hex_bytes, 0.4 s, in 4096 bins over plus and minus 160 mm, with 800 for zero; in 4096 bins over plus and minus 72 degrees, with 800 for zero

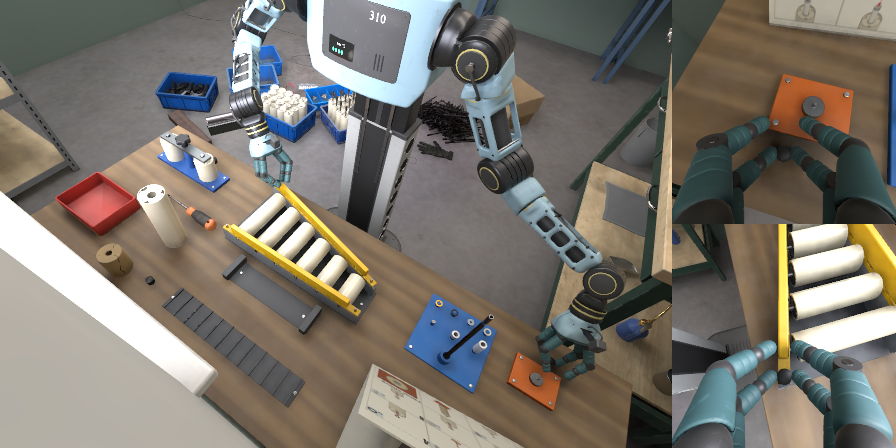R -114 713 680, 37 82 -44, -76 0 -65, 14, tips 19 -15 131, 19 15 131, -19 16 132, -19 -16 131. L 548 767 202, -19 82 -54, -95 0 33, 30, tips 19 23 131, 19 -23 131, -19 -14 130, -19 14 131. Base. Camera 1555, 6 80 60, 100 -7 0

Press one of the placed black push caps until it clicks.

8697FE769800800800DF3800800800800800800800800800800800800800800800800800800BC4800800800800800800800800800800800800800800800
